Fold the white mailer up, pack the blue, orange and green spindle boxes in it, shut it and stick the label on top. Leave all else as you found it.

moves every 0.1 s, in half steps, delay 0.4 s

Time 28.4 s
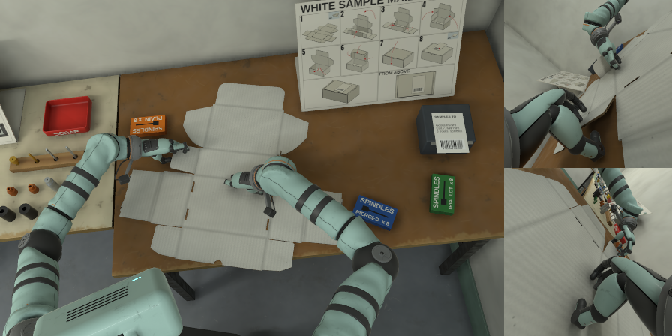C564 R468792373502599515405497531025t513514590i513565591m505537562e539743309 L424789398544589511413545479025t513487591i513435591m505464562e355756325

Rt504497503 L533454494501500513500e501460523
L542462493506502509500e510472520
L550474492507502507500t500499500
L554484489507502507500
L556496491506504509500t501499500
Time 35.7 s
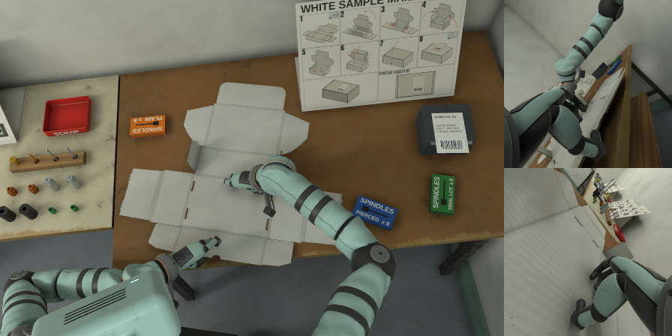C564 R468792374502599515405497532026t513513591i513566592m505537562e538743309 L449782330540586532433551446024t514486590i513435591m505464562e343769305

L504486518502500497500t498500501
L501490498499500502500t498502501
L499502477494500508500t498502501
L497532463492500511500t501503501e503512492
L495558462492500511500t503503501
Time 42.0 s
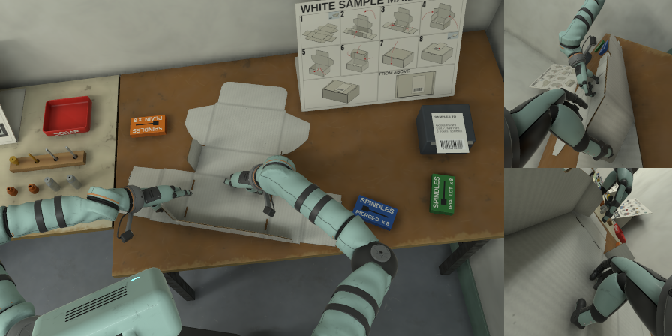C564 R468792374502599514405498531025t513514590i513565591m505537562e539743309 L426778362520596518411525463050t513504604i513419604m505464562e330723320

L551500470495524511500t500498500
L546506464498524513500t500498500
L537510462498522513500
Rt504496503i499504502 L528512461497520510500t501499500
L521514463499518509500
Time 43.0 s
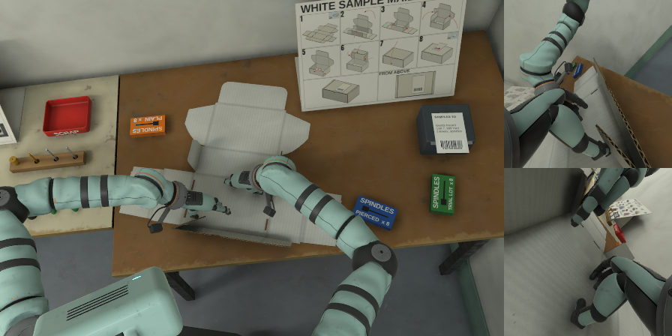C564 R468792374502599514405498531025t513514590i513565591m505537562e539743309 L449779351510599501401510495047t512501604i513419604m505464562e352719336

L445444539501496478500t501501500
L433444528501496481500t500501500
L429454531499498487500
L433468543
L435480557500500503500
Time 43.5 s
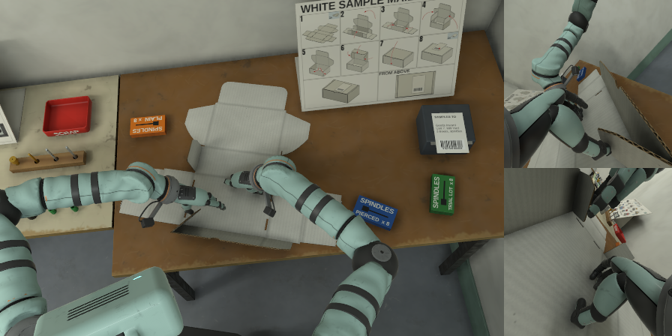C564 R468792374502599514405498531024t513514590i513565591m505537562e539743309 L445773355517598501402517495047t513501604i513419604m505464562e348718334

Rt504494503 L443486560500500507500
L466492537498500506500
hold
L502498501
hold
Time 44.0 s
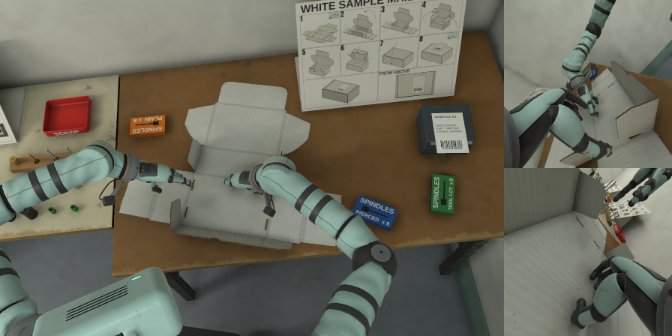C564 R468792374502599514405498531025t513514590i513565591m505537562e539743309 L426764366523597502403523494048t513502604i513419604m505464562e335718325

hold
hold
L469516512t500497496i500506493e491504491
L437534526500498500500t500491491i500512487
L425538530t500488487i500511488
L423540529500498503500t500489491i500504494
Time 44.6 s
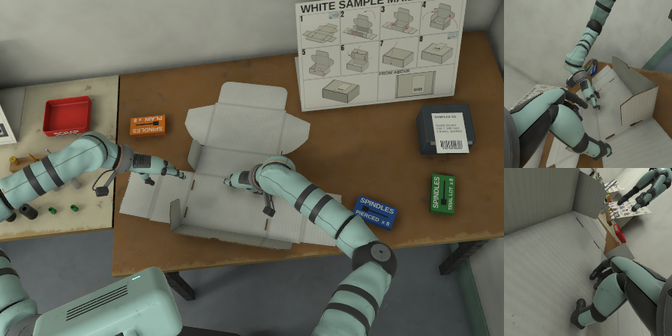C564 R468792374503599514405498531025t513513591i513566591m505537562e539743309 L423763369521598501402521494048t513502604i513419604m505464562e335718325

L421544528500498507500t499497495i500503498
L421552525499498512500t500497498
L430564519500500514500t500497499
Ri500504501 L446572511500500514500t501492499i501506499m500500498e505522503
Rt504495502 L474566501t500499500i500502500m501500500e508522506
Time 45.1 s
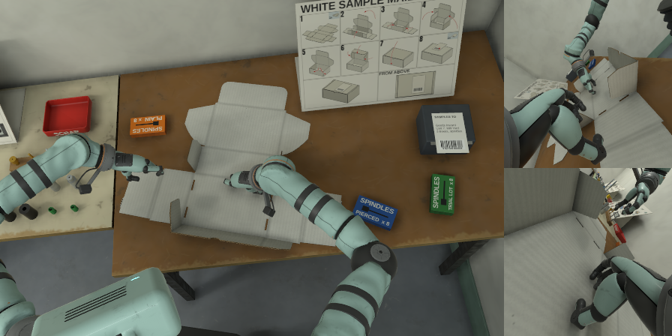C564 R468792374503599514405498531025t513513591i513566592m505537562e538742309 L407771375521598502403521493029t513490592i513432592m505464562e330722320

L501552498i500499500m500500501
L515528496500500503500m500500501
Rt504495502 L521508495t500502500
L518502496
L511502498501500498500
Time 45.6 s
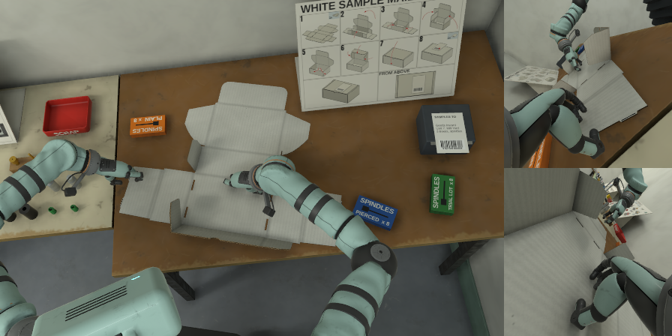C564 R468792374503599514405498531026t513513591i513566591m505537562e539742309 L391789379512599501401512492021t513484590i514437591m505464562e330728319

Ri499503502 L506498499500500486500
Ri499502502 L503496500501500474500t502499500
L501494498502500470500e493548478
L501494498502500467500
L504494498503500465500e501558478
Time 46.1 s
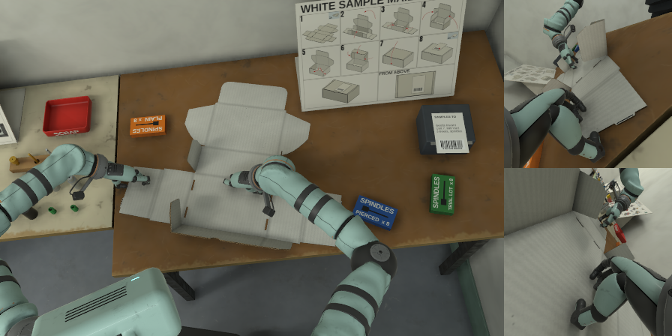C564 R468792374503599514405498531026t513513591i513567591m505537562e538742309 L394793379511599501401511493026t512487590i513434591m505464563e331729320

Rt505496501 L504494498503500468500
Rt505497501 L504494498500500480500e506540487
Ri500502501 L506492499t502498500
L508484499
L511478498t502497500e501506496
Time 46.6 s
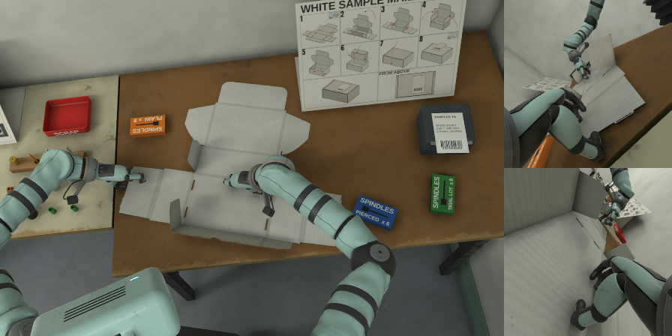C564 R468792374503599514405498531026t513512591i513566592m505537562e538742309 L394790379537593503407537493026t513488591i513434591m505464563e329740314

L510482497t502497499
Rt504498501 Lt502496499
hold
Lt502495499
hold
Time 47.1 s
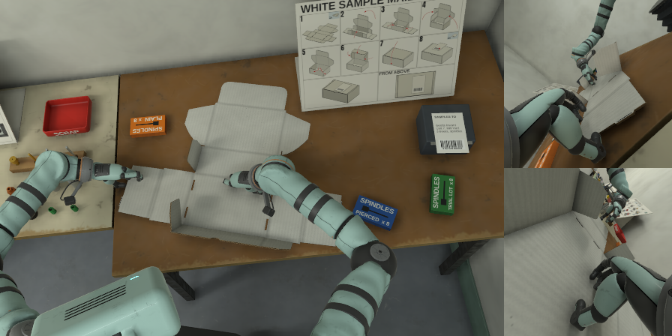C564 R468792374503599514405498531027t513512591i513566591m505537562e539743309 L394787379545589503411545493027t513489591i513434591m505464563e329744312

L508496499t502495499e507520497
Le513534492
Lt502495499e516540492
Le517536493
Ri499501502 Lt502495499
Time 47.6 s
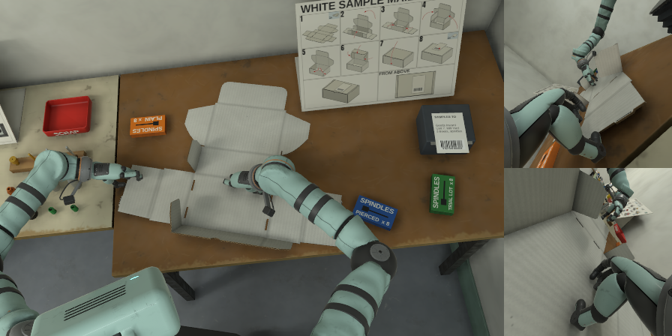C564 R468792374503599514405498531027t513512590i513566591m505537562e539743309 L394787379545589503411545494027t513488591i513434591m505464563e329744312

hold
hold
Rt505498501 L510484500502498484500
L511472498503498472500e511530488
L515468496502500470500t501496499e518538488
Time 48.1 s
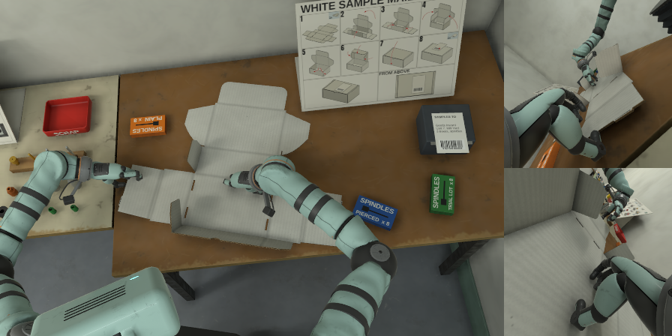C564 R468792374503599514405498531026t513512590i513566591m505537562e539743309 L394786379545589503411545494025t514487590i513434591m505464563e332752310

L518468496501500471500t501496499e523540492
L520472497501500474500e525538493
L522476496501500478500t501498500e526534494
L522480496502500484500e523528495
L520484497501500491500t500500501e518520498
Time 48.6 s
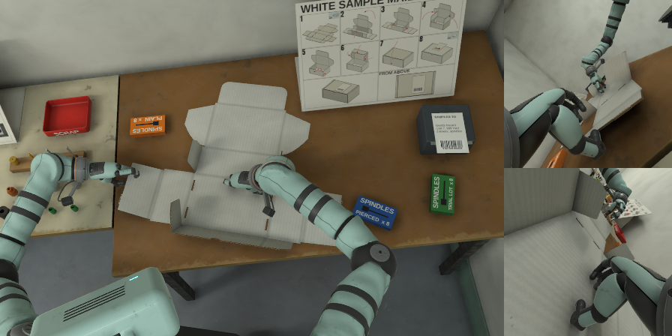C564 R468792374503599514405498531027t513512591i513566591m505537562e539743309 L394781379558581505419558494024t514486590i513434591m505464563e333756308

L503488500499500504500t500501501e508506503
L488492504498500516500t500501501e500494507
L487492505498500513500t499502501e498492506
Lt499502501
Rt505498501
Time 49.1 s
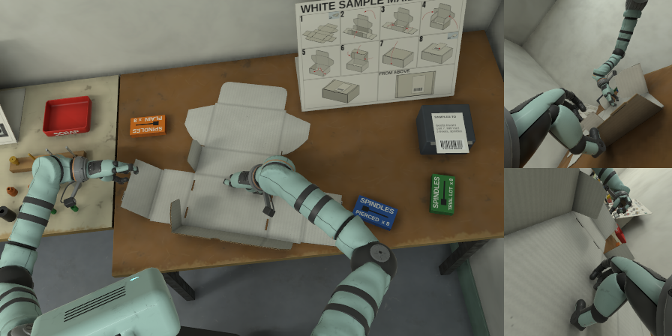C564 R468792374502599514405498531026t513512591i513566591m505537562e539743309 L398775378570571506429571495022t515484589i513434591m505464563e338763306

hold
hold
Ri500500502
L493516500500500507500
L479548502499500522500
L475564504499498529500
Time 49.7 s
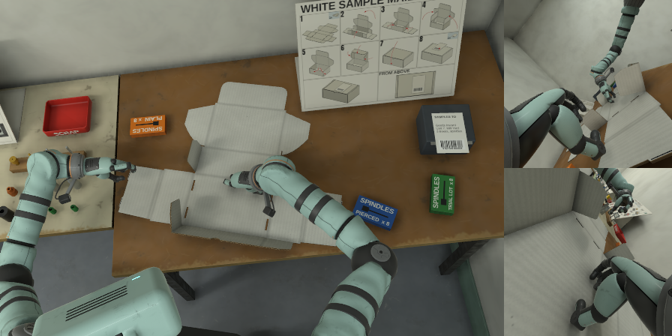C564 R468792374502599514405498531026t513512590i513566591m505537562e539743309 L396774378564576505424565494025t514486591i513434591m505464563e337762307

L485564504499498529500
L502548501498500523500
L514522498
L521504495
Ri500500501 L529504494
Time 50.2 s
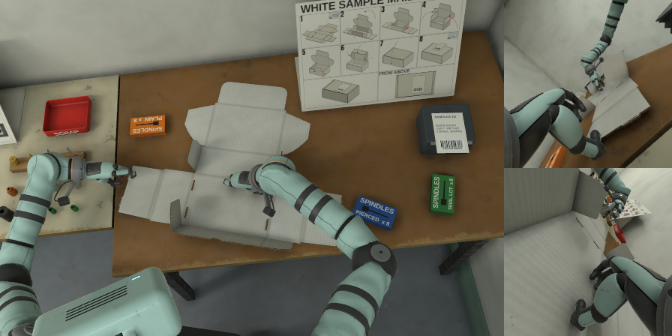C564 R468792374502599515405498531026t513512590i513566592m505537562e539743309 L391785379552585505415552493025t514486591i513434591m505464563e337762307

L528500495t500500499
L522494496
L523484495
L532470493501500496500
Ri499500501 L536458491501500496500
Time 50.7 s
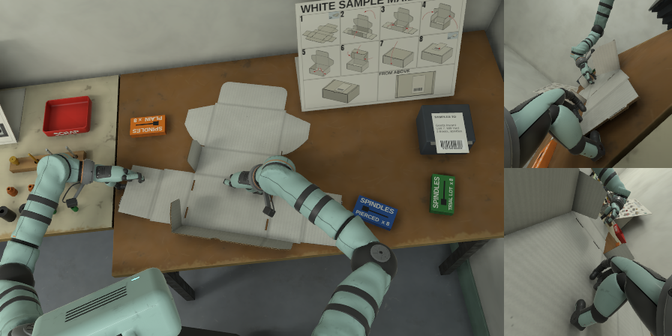C564 R468792374502599515405498531026t513512590i513566591m505537562e539743309 L395789378545589504411545493025t513487591i513434591m505464563e338762308

L536448491t502500500
Rt505499501 L536440491499500502500
L537434492499500504500
L543434489499500512500
L555440485497500522500
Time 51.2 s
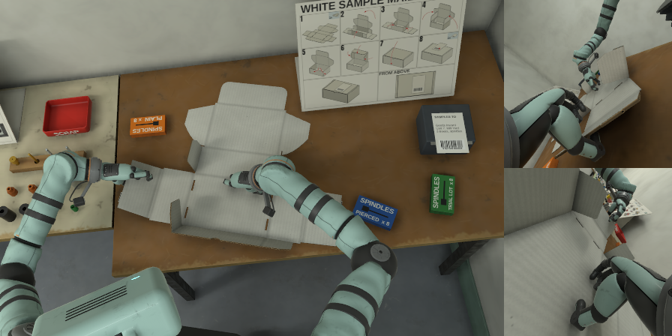C564 R468792374503599514405498531026t513512590i513566591m505537562e539743309 L402782377546588504412547493025t513487590i513434591m505464563e338762308

L563450484497500528500
Ri500499501 L569460483497500528500
L574470482499500526500
L577478481498500523500t500500501
L579488482499500519500
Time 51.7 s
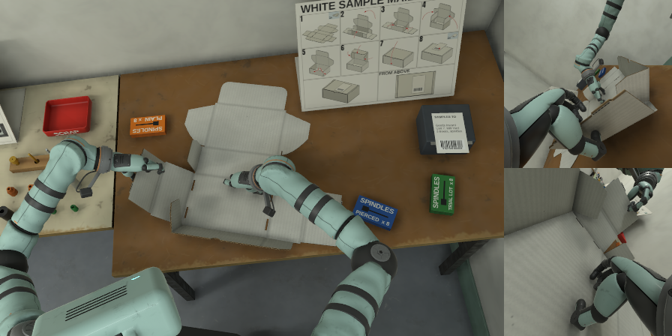C564 R468792374503599514405498531026t513513590i513566591m505537562e539743309 L414766374534594503406534492025t514487590i513434591m505464563e337754315

L580502484498500516500t500499500
L574514486498500516500t500498500
Ri500498502 L561528490499500512500
L524516497
L468478507501500496500m500502501
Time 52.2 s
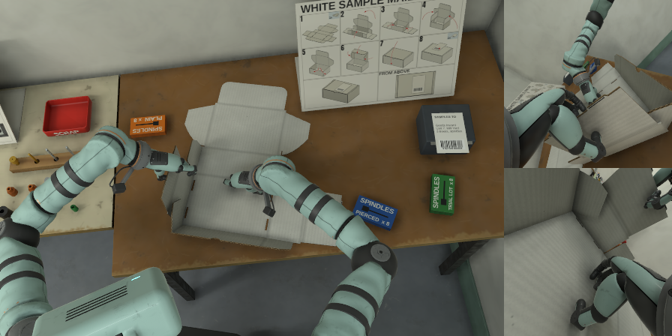C564 R468792374502599514405498531026t513513590i513566591m505537562e539743309 L434760369512599501401512492027t513488591i513434591m505463562e348742328

L428458515501500491500t501497499
L411458518501500488500t501496499
L407464520500500490500t500497499
L407466524500500490500t499500500
Ri500498501 L427482541499502494500t500501500m500499499
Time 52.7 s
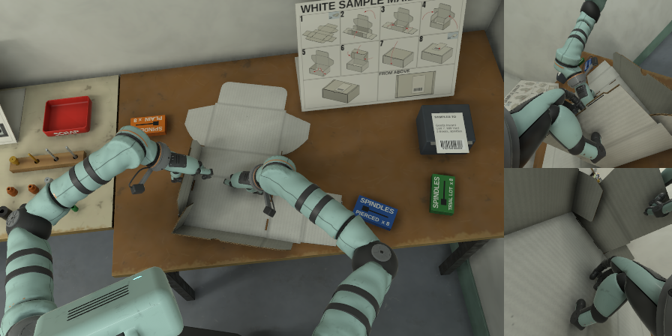C564 R468792374502599514405497531026t513513590i513566591m505537562e539743309 L438760368506600501400506492027t513488591i513434591m505463563e355739333

L461510568499506504500
L505530575500506510500t500501500
L548536556503504510500
L574538538506502509500
L584538530507502507500
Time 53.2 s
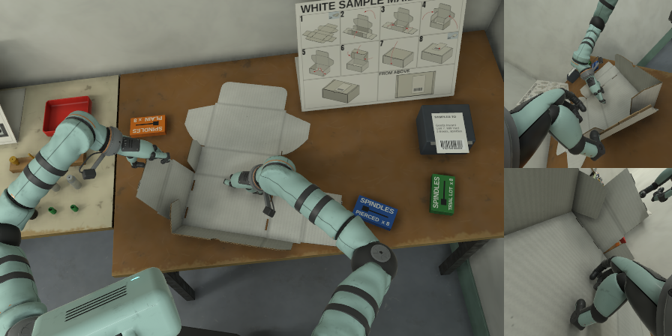C564 R468792374502599515405498531026t513513590i513566592m505537562e539743309 L416754377513599501401513494025t513486590i513434591m505464562e341736326

L567528523505502506500
L532512510
hold
hold
Rt504499501 L500498500
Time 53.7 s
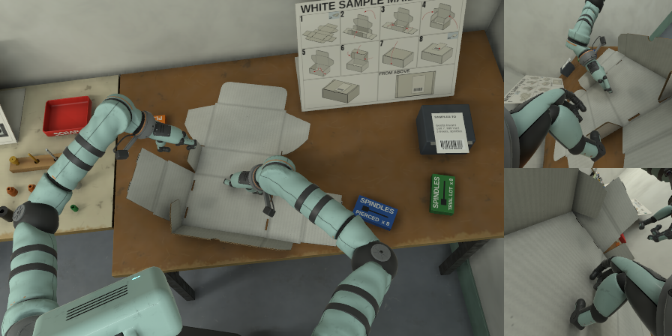C564 R468792374502599514405498531026t514513590i513566591m505537562e539743309 L431764390505600502400505498025t513487590i513434591m505463562e360737335

Ri500498501 Lt500500501i500499502m500500501
Lt501504506i500494508m500500510
Lt501511512i501486513m499492527
Lt502519512i503482511m498467539
Lt501519506i504487505m499450531
Lt499511501m500463515
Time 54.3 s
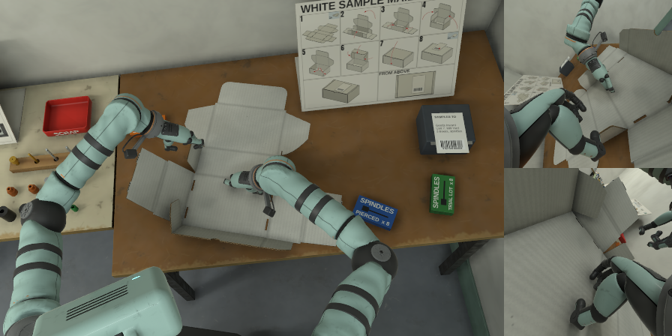C564 R468792374502599514405498531026t514513590i513566591m505537562e539743309 L433765391504600504400504498026t513487591i513434591m505463562e364737337

Lt498506499i502497499m500478501
Lm500490499
Ri500497501
L500504500t499491501i500504500m500506500
R503518495506502499500 L498514499t500488501i500509500m500512500
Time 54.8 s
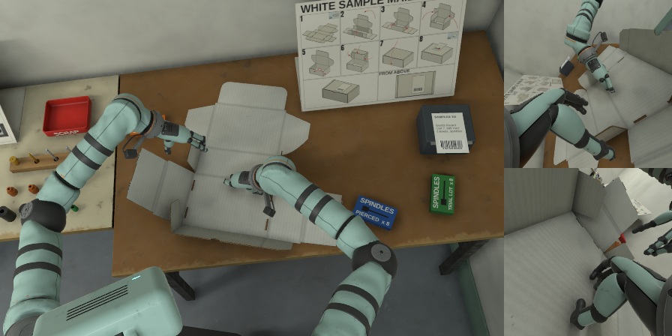C564 R468792374502599514405498531026t514513590i513566591m505537562e539743309 L433765391504600504400504498079t515508604i517413605m504421606e364737337

R503518495511504498500 L497524500t500487501i500510500m500512500
R502518494512504496500 L497526500t500488500i500507499m500512500
R502520494512502496500 L498526499t500488500i500508499m500512500
R502520494511502498500 L498526499t500488500i500511500m500512500
R502520494511502498500i500499500 L497528500t500490500i500511500m500505500
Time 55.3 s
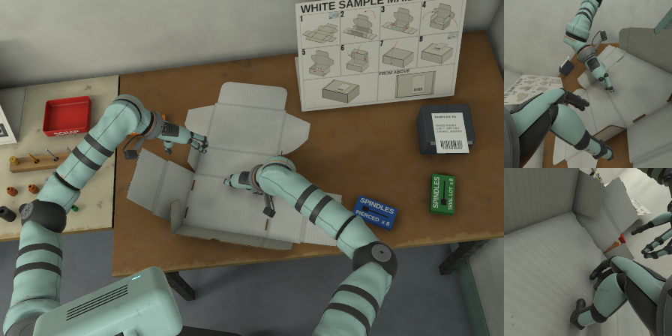C564 R468792374502599516405497532025t514513590i513565592m505537562e539743308 L433767391504600504400504498072t513503604i517418606m504418605e363738336

R501520496511502498500 L497526500t500497500i500505500m500505500
R501520496510502500500e504512491 L498522499t500497500i500505500
L498512499500498500500t500495499i500505499m500503499
Lt499500500i500501500m500501500
Rt506497502 Lt500495499i500504499m500502499
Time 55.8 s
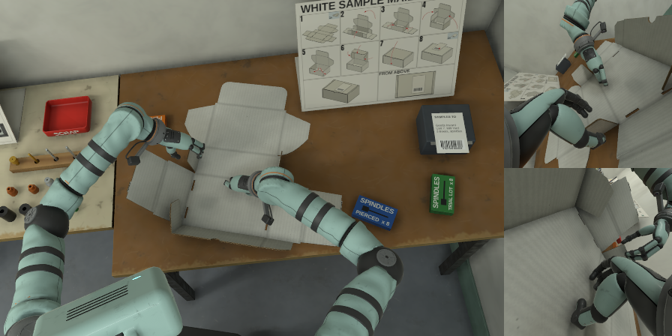C564 R468792373506596529406496533024t512514590i513565592m505537562e542744306 L432775391504600503400504498036t513484605i517435605m504435605e364743335

Lt500501500i501500500m499500500
Lt500497500i501503500m500504500
Rt506496502 Lt500497501i500503501
Ri499500500 Lt500496500m500504500
Lt500496500i500505500m500504500
Ri500501500 Lt500495500i500506500m500504501
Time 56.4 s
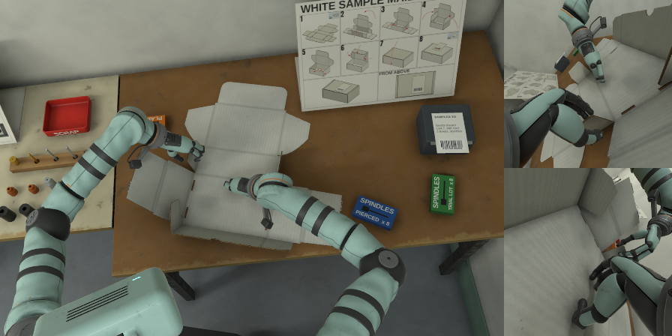C564 R468792373507595532406495534024t512514590i513565592m505537562e542744306 L432778391504600504400504497028t513481604i518441605m503439605e363744334

Li500506500m500504500
Lt500496500i500506500m500505500
Lt500495500i500506500m500506500
Rt506496502 Lt500495500i500506500m500505500
Lt500495500i500507500m500505500
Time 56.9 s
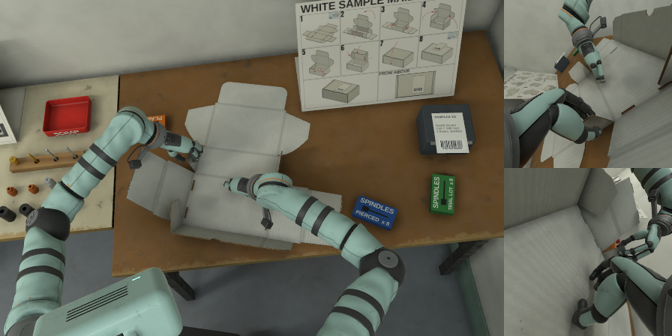C564 R468792373507595532406495534024t511514590i513565591m505537562e542744306 L432778391504600504400504497016t513475605i518447606m504446606e363744334

Lt500495500m500506500
Rt506495503 Lt500498500m500504500
Lt501491496i499506497m500502498
Lt502480491i499511494m500505496
Lt504472486i498516492m500508495
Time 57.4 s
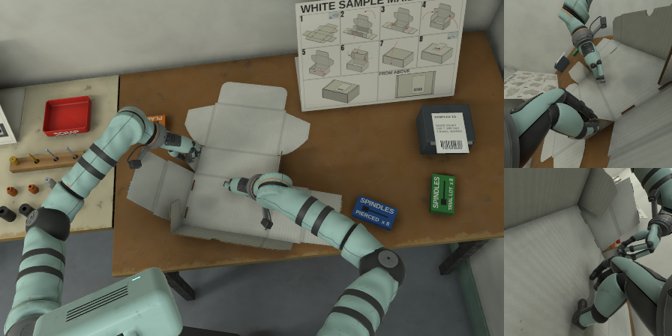C564 R468792373507595532406495534024t511514590i513565591m505537562e542744306 L432778391504600504400504497002t513469605i518456606m504453606e363744334

Lt504474487
Lm501509495
hold
hold
L503496482506498499500
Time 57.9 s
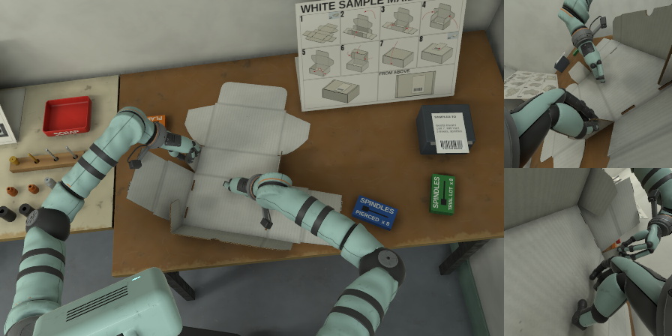C564 R468792373507595532406496534025t511514590i513565591m505537562e542744306 L432778391504600504400504497000t512467604i519458605m503454605e363744334

L506494465510494497500
L501500457510492497500
L498506454511490498500
L500514456511490498500e466530471
L503524458508492499500i498517491e476532471
L507532463504492498500e486532475
